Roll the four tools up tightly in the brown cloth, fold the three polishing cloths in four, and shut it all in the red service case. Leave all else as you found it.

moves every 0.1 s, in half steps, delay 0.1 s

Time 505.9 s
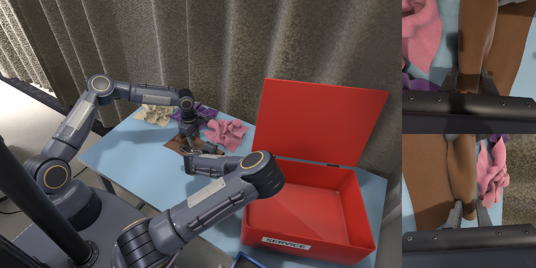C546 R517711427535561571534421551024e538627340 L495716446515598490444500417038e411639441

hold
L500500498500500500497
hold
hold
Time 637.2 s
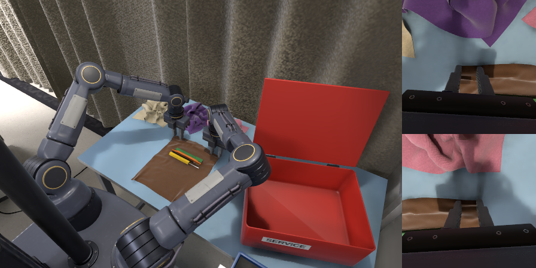C546 R519715429500600500584500446027e535636354 L476715455500600500585500447027e407624436

R498500498500500500497 L500500498500500500509
R498498498500500500509 L498498498500500500500
hold
L498498498
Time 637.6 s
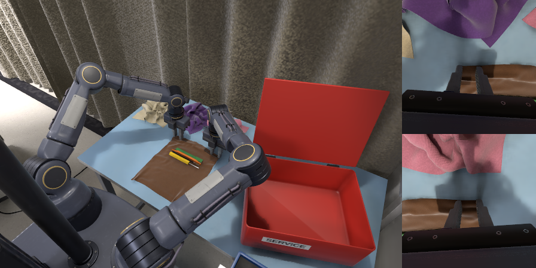C546 R519716429500600500584500446025e535636354 L476716455500600500585500447026e407624436

hold
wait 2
R498500498
R498502498 L500502498
R500506498 L500506498
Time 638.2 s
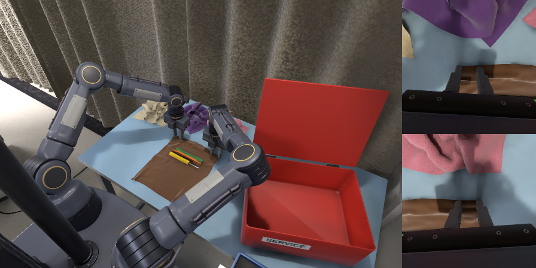C546 R519716429500600500584500446026e535636355 L476716455500600500585500447026e407624436

R500506498 L498506498
R500506498 L498506500
R498504498 L498506500
R498506498
